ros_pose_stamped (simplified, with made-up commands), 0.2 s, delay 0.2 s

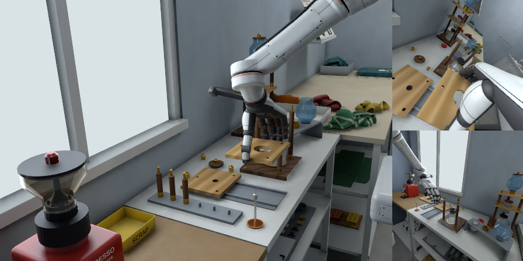R 529 69 164, 0 0 -100, 0 -100 0, 136, tips 22 -30 168, 30 157 172, 6 156 174, -17 156 170, -39 147 145. Base. Camera 121 1099 593, 50 -81 -31, -86 -51 -5
pose: {position: {x: 0.5292, y: 0.0685, z: 0.1637}, orientation: {x: 1.000, y: 0.001, z: 0.002, w: 0.001}}
gripper: {position: 0.1363}
thumb: {thumb_x: 0.0217, thumb_y: -0.0297, thumb_z: 0.1678}
index: {index_x: 0.0298, index_y: 0.1572, index_z: 0.1722}
middle: {middle_x: 0.0058, middle_y: 0.1564, middle_z: 0.1735}
ring: {ring_x: -0.0174, ring_y: 0.1560, ring_z: 0.1696}
little: {little_x: -0.0395, little_y: 0.1470, little_z: 0.1452}
base: {forward: 0.0000, left: 0.0000, turn_left: 0.000}

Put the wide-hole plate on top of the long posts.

pose: {position: {x: 0.5361, y: 0.0372, z: 0.2520}, orientation: {x: 1.000, y: 0.001, z: 0.000, w: 0.003}}
thumb: {thumb_x: 0.0176, thumb_y: -0.0173, thumb_z: 0.1709}
index: {index_x: 0.0298, index_y: 0.1372, index_z: 0.1782}
middle: {middle_x: 0.0068, middle_y: 0.1484, middle_z: 0.1755}
ring: {ring_x: -0.0174, ring_y: 0.1480, ring_z: 0.1716}
little: {little_x: -0.0394, little_y: 0.1471, little_z: 0.1452}
